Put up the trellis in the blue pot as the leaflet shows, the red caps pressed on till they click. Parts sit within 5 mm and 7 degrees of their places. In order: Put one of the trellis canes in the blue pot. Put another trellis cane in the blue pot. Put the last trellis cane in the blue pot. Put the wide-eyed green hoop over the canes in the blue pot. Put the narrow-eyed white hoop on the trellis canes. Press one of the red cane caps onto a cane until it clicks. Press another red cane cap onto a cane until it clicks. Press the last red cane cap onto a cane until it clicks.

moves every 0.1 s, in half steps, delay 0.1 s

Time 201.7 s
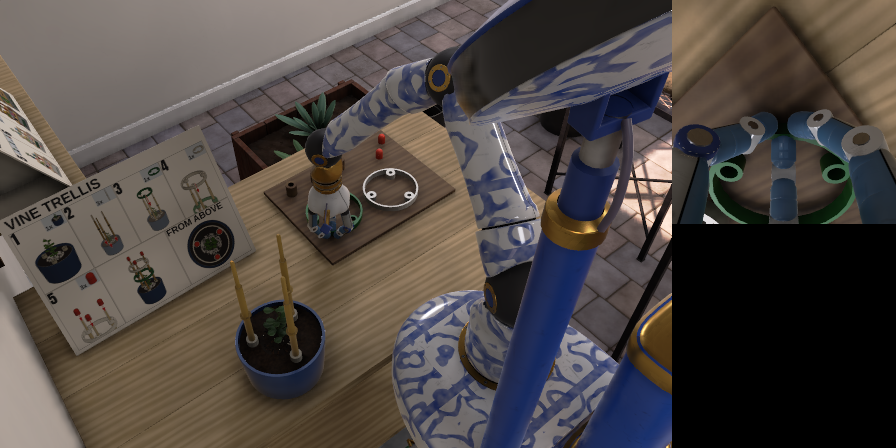C548 R485771488500600506416497555006t500486647i511505647m494503645e540654459

R502448500
R502458500
R500474500500500498500
hold
hold
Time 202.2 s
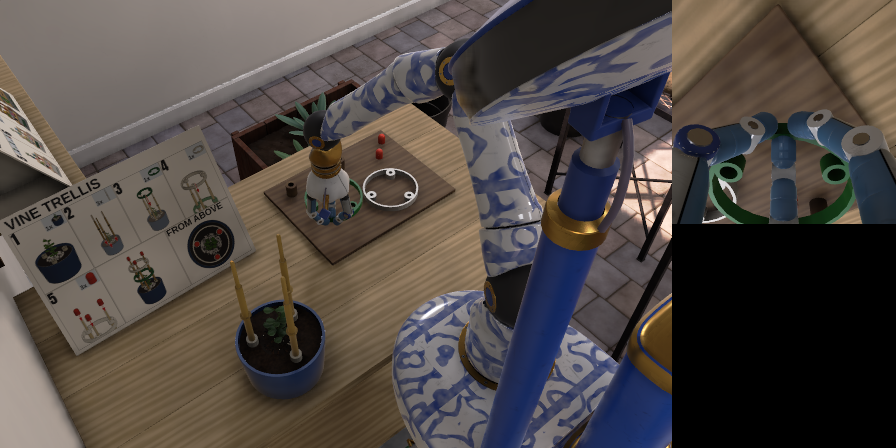C548 R485760488500600506416497555006t500486647i511505647m495503645e543648455

hold
R491478489
R481452476500502500500
R474434465500506500500e503468470
R469422457500506500500e502464466
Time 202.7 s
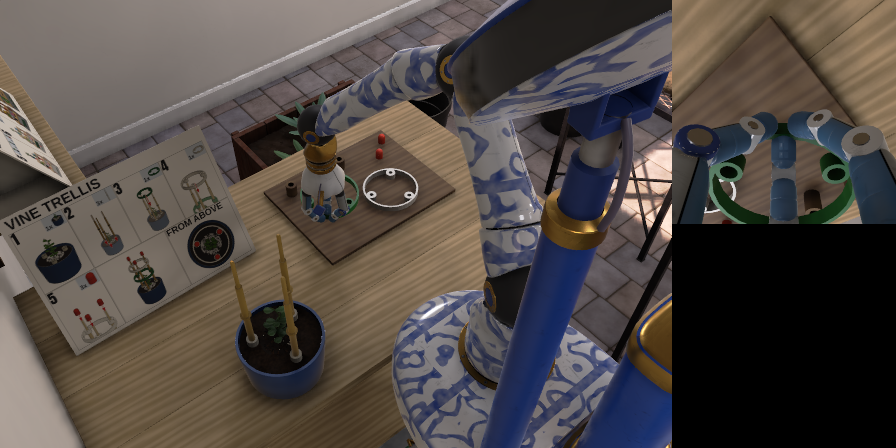C548 R482753484500600506417497556006t500486647i511505647m495503645e543645452

R467416457500506500500
R467416455498506500500
R467416455498506500500
R467418455498506500500
R466420449498506500500
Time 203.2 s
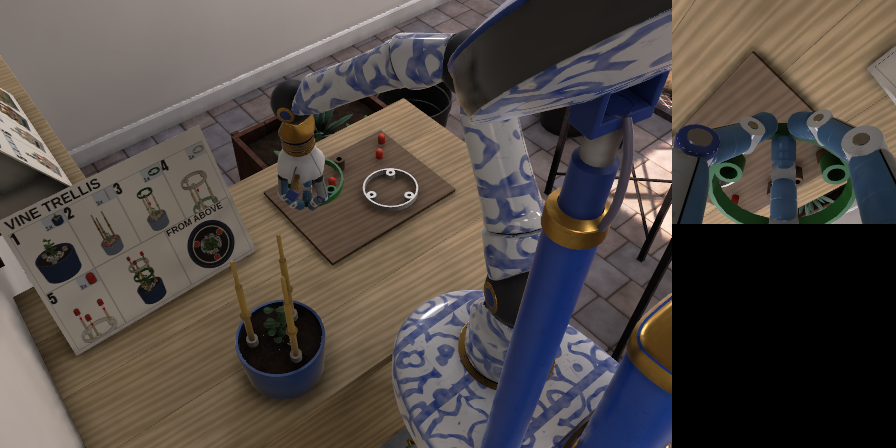C548 R473730472500600506421497561006t500486647i511505647m495503645e543636441

R468424445498508498500
R467426437500508498500
R470434433500506500500e494484466
R474440426498506500500
R473444422498506500500
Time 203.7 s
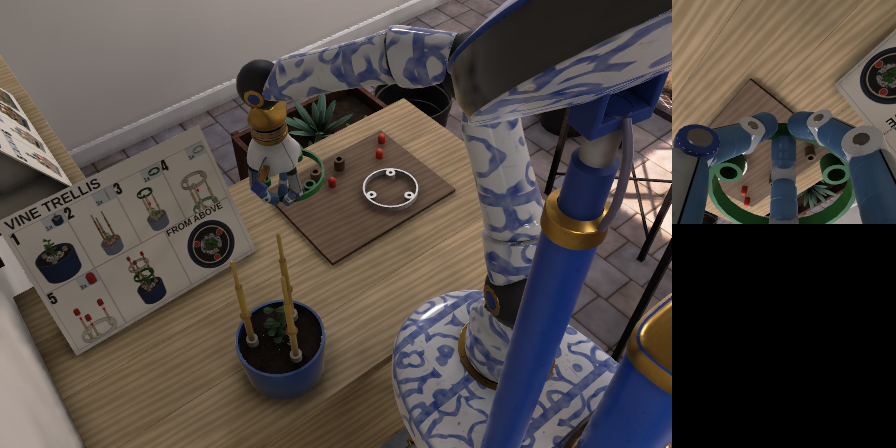C548 R464710454500600505425497566006t500486647i511505647m495503645e541629430

R473446419498506500500
R473448419498506500500
R475448418498506500500
R475448418500506500500
R475450416498506500500
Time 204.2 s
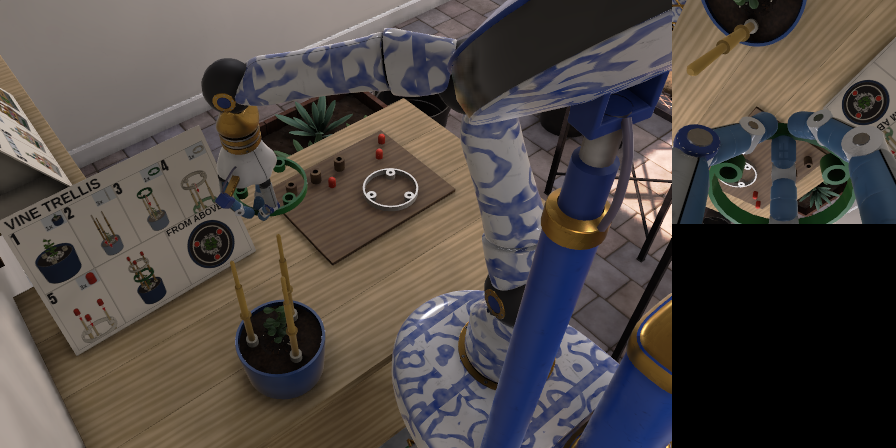C548 R457695431500600504429497570006t500486647i511505647m495503645e538626420

R475454416498506500500
R480464412498508498500
R483476405498508498500
R489490403500506500500
R495502402500506502500e486500481
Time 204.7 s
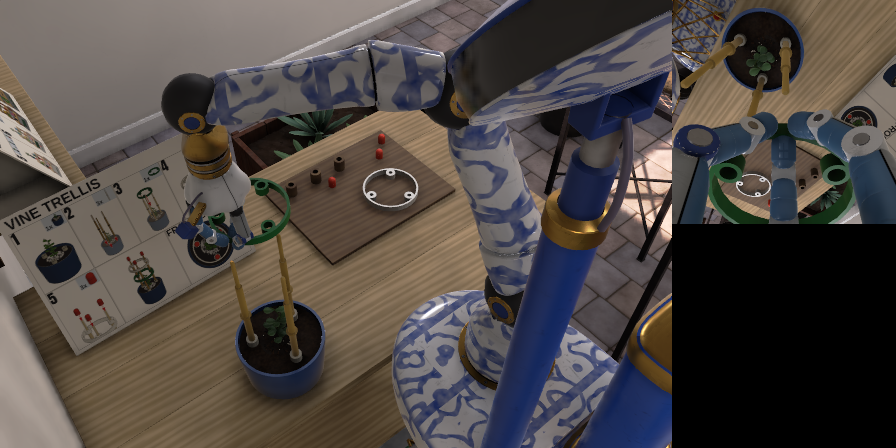C548 R451685406501600503434499575006t500486647i511505647m495503645e533626413

R499514403498506502500e488502483
R502520411498506500500
R504518429498504500500
R503512451498502500500
R502504478
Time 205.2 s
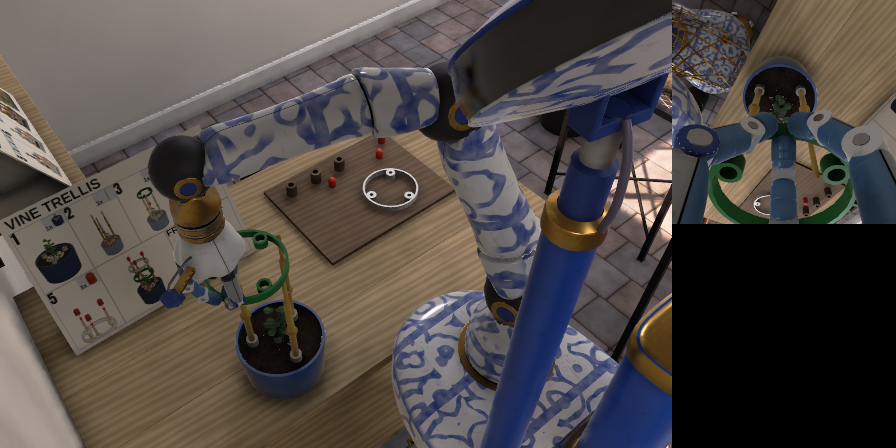C548 R452689383501600502437499578006t500486647i511505647m495503645e529626408

hold
R500500500
hold
R502500504
R510502521498500500500
